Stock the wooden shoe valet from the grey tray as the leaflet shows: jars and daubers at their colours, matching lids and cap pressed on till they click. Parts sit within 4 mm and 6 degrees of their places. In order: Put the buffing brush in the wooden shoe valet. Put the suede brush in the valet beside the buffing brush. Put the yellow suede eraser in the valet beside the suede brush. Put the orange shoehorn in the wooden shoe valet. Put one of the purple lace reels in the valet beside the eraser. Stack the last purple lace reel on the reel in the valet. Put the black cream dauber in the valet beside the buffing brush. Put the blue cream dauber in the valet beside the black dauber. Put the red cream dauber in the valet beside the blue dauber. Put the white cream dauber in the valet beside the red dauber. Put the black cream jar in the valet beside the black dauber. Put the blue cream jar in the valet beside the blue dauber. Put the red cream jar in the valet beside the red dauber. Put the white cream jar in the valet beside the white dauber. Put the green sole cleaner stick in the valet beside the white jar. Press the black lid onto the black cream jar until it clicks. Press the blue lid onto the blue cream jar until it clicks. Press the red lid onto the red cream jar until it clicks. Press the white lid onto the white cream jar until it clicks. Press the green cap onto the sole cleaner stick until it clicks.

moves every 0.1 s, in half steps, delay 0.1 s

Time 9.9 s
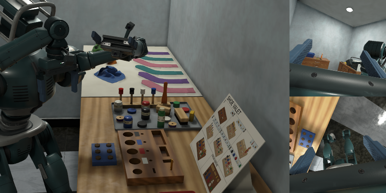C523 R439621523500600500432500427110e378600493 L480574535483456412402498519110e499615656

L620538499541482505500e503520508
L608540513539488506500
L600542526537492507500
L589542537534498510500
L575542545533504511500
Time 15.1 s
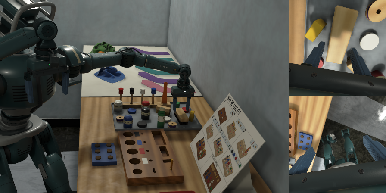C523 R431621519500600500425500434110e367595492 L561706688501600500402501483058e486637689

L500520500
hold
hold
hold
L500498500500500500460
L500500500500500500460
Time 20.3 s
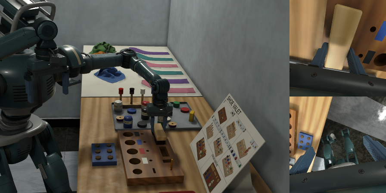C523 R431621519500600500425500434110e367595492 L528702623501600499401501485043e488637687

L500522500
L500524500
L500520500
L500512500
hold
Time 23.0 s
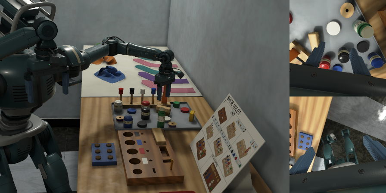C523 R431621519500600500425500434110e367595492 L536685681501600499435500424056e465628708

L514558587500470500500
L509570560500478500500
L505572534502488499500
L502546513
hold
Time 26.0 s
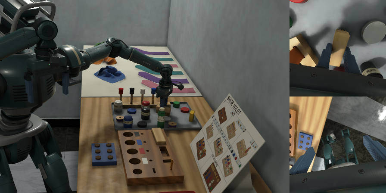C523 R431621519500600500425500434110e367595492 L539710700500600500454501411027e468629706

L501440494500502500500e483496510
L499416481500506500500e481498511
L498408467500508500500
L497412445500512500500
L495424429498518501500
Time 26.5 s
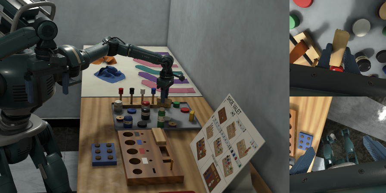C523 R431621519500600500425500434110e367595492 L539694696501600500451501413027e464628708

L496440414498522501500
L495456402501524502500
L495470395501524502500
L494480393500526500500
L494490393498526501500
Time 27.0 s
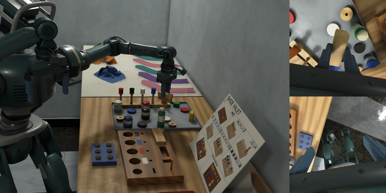C523 R431621519500600500425500434110e367595492 L538679673501600501435501424027e469628705

L494496390498526501500
L494502390500526500500
L494508390500526500500
L494510393500526500500
L494512393498526501500
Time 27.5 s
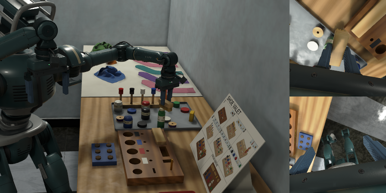C523 R431621519500600500425500434110e367595492 L536678644501600500419501442027e481632695

L494514390498528501500
L494516390499528498500e546516434
L494518393499526498500e543512429
L495522395500524500500
L495530395500524500500
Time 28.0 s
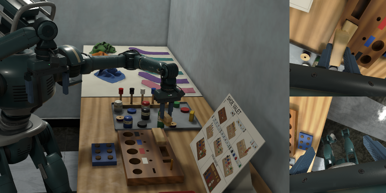C523 R431621519500600500425500434110e367595492 L534682615501600500407501464027e494637678

L494538400500524500500
L495548415499522498500
L496556434499518498500
L499554461
L499544486
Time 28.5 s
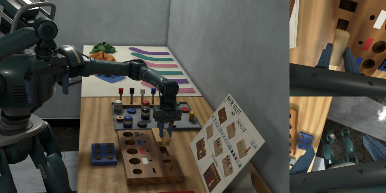C523 R431621519500600500425500434110e367595492 L533693591501600500401501483027e501643659

L500524500
L500508500
L500500500
hold
hold
L500504500500502500500
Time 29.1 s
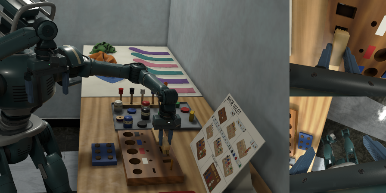C523 R431621519500600500425500434110e367595492 L533699589501600500401501484027e501645658

L500508500
L498508501
L498508501
L500510500
L500514500
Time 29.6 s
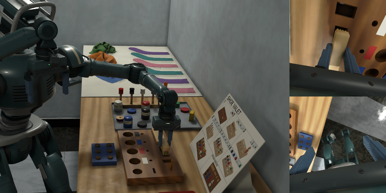C523 R431621519500600500425500434110e367595492 L533701589501600500401501485027e501646658

L500518500
L500520500
L500522500
L500522500
L500514500
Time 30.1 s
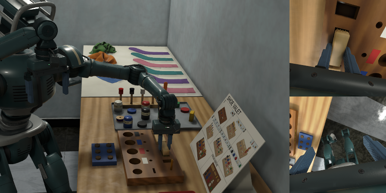C523 R431621519500600500425500434110e367595492 L533706589501600500401501485027e500648658

hold
hold
L500500500500500500533
hold
hold
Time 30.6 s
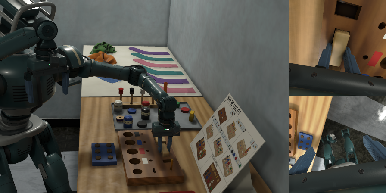C523 R431621519500600500425500434110e367595492 L533708589501600500401501485031e500648657

hold
hold
hold
L501494502
L507470512498496501500
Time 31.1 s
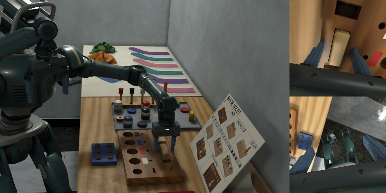C523 R431621519500600500425500434110e367595492 L533708589501600500401501485060e500648657

L515446531496488501500
L526448560494480499500
L536466583492472499500
L542482595490468497500
L545490599489468495500
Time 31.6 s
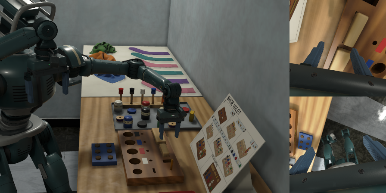C523 R431621519500600500425500434110e367595492 L539697603502600495405500469060e498644668

L545492599489468495500
L545494599491468494500
L545498599491468494500
L546498597491468494500
L546498597492468493500
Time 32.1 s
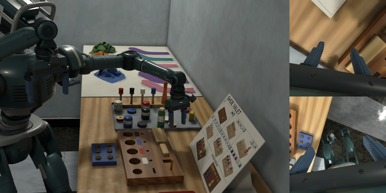C523 R431621519500600500425500434110e367595492 L551696630509599487419500442060e489639685

L545498599492466493500
L545498599492466493500
L547498599494468492500
L547500599494468492500
L545500599495468489500
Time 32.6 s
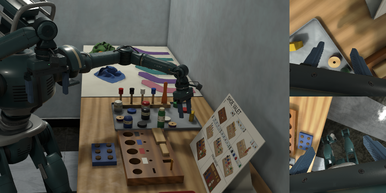C523 R431621519500600500425500434110e367595492 L564696656520597485440500420060e483635693

L546502600496468491500
L545506599496468491500
L537518582497472492500
L529526563500480493500
L516520533499490496500
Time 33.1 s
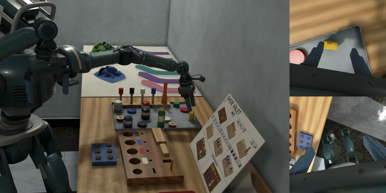C523 R431621519500600500425500434110e367595492 L574698681531594488464500407060e483635694

L505508511
hold
hold
hold
hold
L500518500500496500500
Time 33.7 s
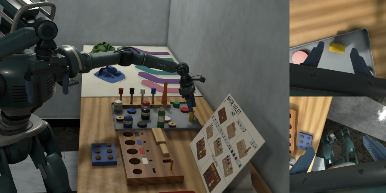C523 R431621519500600500425500434110e367595492 L576700684532594488466500406060e483636693

L502536499
L500544497500496500500
L500538500
L498522501
L500508500
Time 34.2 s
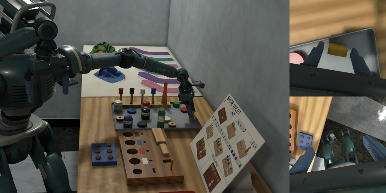C523 R431621519500600500425500434110e367595492 L576709683533594489469500405060e485638691

hold
hold
L500500500502500499460
L500500500502500499460
L500500500500500500460
L500500500498500501460
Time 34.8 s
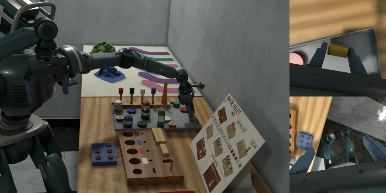C523 R431621519500600500425500434110e367595492 L576709683533594490469501405042e485638691

L500500500500500500460
hold
hold
hold
L498472494500502500500
L494446485500504500500
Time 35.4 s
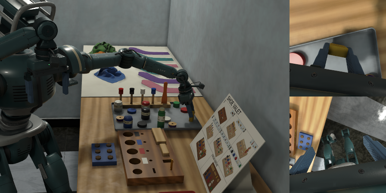C523 R431621519500600500425500434110e367595492 L576709683533594490469501405038e485638691

L486430461500512500500
L478432436498518501500
L472444417498522501500
L467456408500526500500
L465466401500528500500
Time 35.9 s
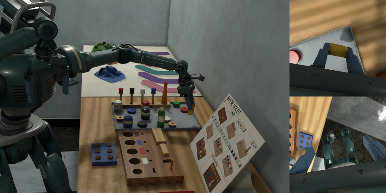C523 R431621519500600500425500434110e367595492 L572693671532594485458500409038e481633695

L466474399498528501500
L465480397498528501500
L465484397498528501500
L465486397500528500500
L465490397500530500500
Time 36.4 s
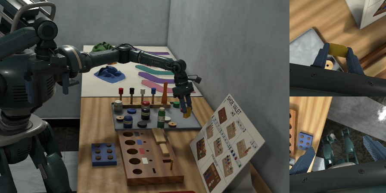C523 R431621519500600500425500434110e367595492 L562686644527594478436500423038e482634694

L463492398500530500500e524510472
L462494397498528501500e528510467
L462496397498528501500e529510464
L465498397500528500500
R500498500 L465498397500530500500
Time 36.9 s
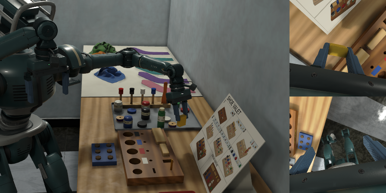C523 R431621519500600500425500434110e367595492 L552684616520594471418500443038e489637686

L463502398500530500500
L463506398500528500500
L463510398500528500500
L463518398498528501500
L465528404498526501500
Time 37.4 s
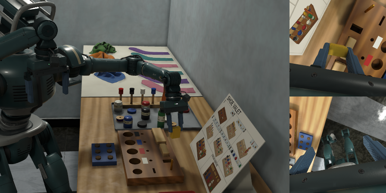C523 R431621519500600500425500434110e367595492 L543685589512594468406501467038e497642671

L471542420500522500500
L478552439500518500500
L487552465
L495544489499504498500
L499524498
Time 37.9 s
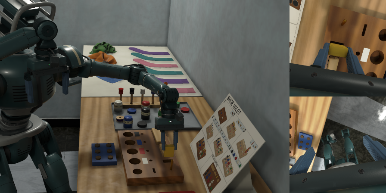C523 R431621519500600500425500434110e367595492 L536696570505594466401500484038e500648657

hold
hold
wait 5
L500502500
L500506500501500502500
L500512500
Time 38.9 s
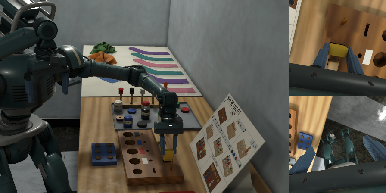C523 R431621519500600500425500434110e367595492 L536699570506594465401501485038e500649657

L500514500
L501516502
L500520500e500500500
L500524500
L500522500
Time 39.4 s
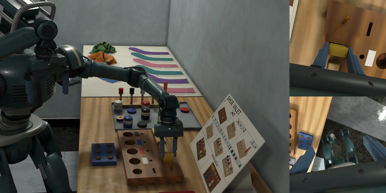C523 R431621519500600500425500434110e367595492 L536703570505594466401500485038e500650657

L500514500
hold
hold
hold
L500500500500500500515
hold
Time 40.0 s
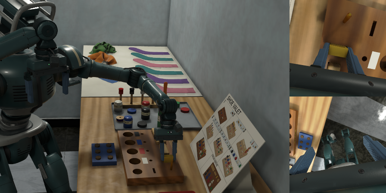C523 R431621519500600500425500434110e367595492 L536706570505594466401500485038e500650656

hold
hold
L499482506500498500500
L501450514502494499500
L503436542502488499500
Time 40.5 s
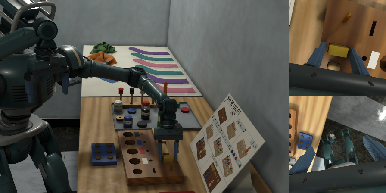C523 R431621519500600500425500434110e367595492 L536705570505594466401500484053e500650657

L505448578503478500500
L505466602505470504500
L506474610505468504500
L506476610507468502500
L507478611507468502500
